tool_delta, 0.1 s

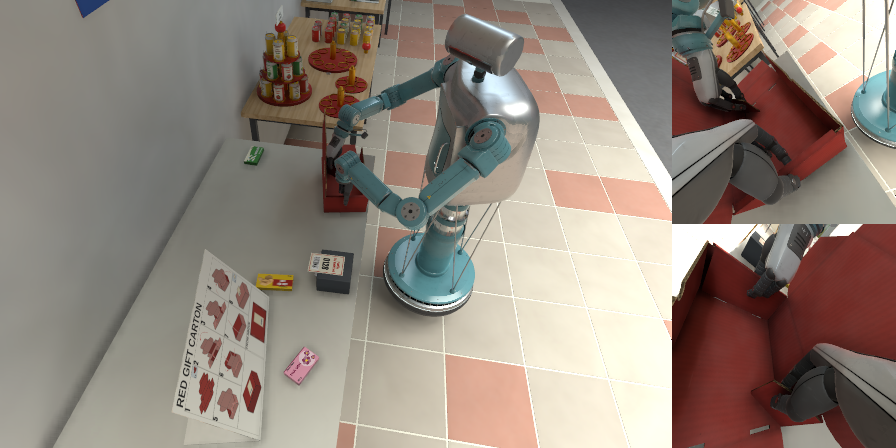R 20 1079 1282, -7 99 8, -62 2 -79, 0, tips 15 40 123, 17 51 124, 6 45 63. L 71 1073 1075, 1 96 -30, 14 -29 -95, 4, tips 17 -34 123, 20 -60 124, 6 -45 63. Base. Camera 1912, 3 75 66, 100 -4 0

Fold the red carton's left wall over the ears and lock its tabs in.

R500499507501501500500t503528486i505474485m500500500 L501501501508501501496t502474489i500522490m500500500 B500500500
